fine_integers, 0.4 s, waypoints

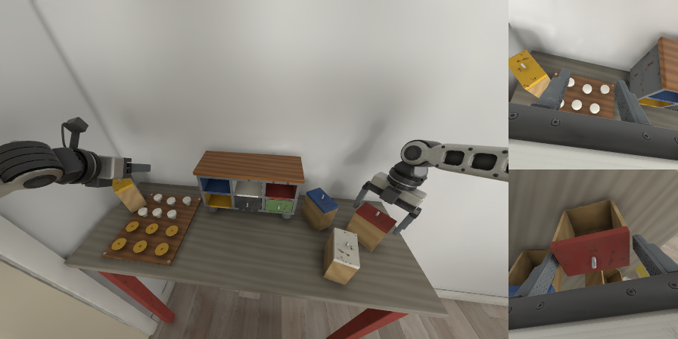R 494 -291 106, -14 14 -98, -70 -71 0, 104. L 449 404 239, 79 3 -62, 4 -100 0, 62. Base. Camera 125 14 531, 78 12 -62, 16 -99 0
49437,-29071,10600,-28219,11585,2879,10400,44897,40414,23933,-28081,-603,-13693,6239,0,0,0

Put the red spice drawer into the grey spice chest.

49424,-29065,9867,-28157,11536,2845,10400,44861,40439,23937,-28069,-587,-13758,6239,-1,1,1
